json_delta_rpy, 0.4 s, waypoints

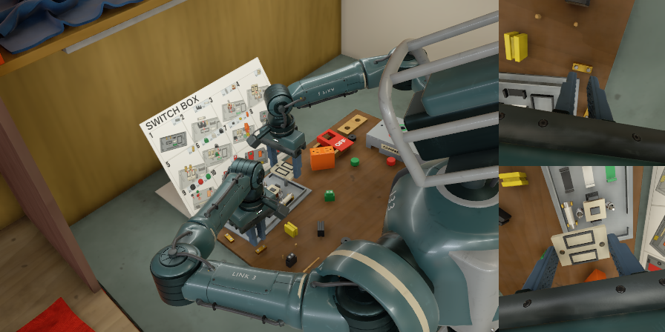R 528 -88 117, -1 0 -100, 100 9 -1, 67. L 454 95 56, 0 0 -100, 5 100 0, 16. Base. Camera -182 577 957, 61 -47 -64, -68 -72 -12

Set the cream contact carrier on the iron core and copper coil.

{"right": {"position": {"x": 25.2, "y": 28.1, "z": -34.7}, "rotation": {"roll": 0.1, "pitch": -0.4, "yaw": 0.1}, "grip": 0.56}, "left": {"position": {"x": 0.0, "y": -0.1, "z": 0.1}}, "base": {"forward": -0.1, "left": -0.2, "turn_left": 0.0}}
